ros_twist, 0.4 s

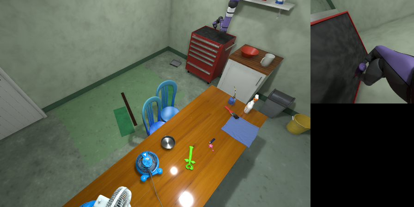R 494 111 1120, 41 -29 -87, 56 83 -1, 3, tips 10 29 121, 18 60 122, 7 33 70, -8 29 64, -17 31 57. Base. Camera -2444 288 2238, 62 20 -76, 30 -95 0

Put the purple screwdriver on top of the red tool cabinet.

twist: {linear: {x: -0.003, y: 0.003, z: -0.113}, angular: {x: 0.00, y: 0.00, z: 0.00}}
gripper: {position: 0.000}
thumb: {thumb_x: 0.001, thumb_y: -0.007, thumb_z: 0.006}
index: {index_x: -0.002, index_y: 0.010, index_z: 0.005}
middle: {middle_x: 0.000, middle_y: 0.000, middle_z: 0.000}
ring: {ring_x: 0.000, ring_y: 0.000, ring_z: 0.000}
little: {little_x: 0.000, little_y: 0.000, little_z: 0.000}
cmd_vel: {linear: {x: 0.000, y: 0.000}, angular: {z: 0.000}}
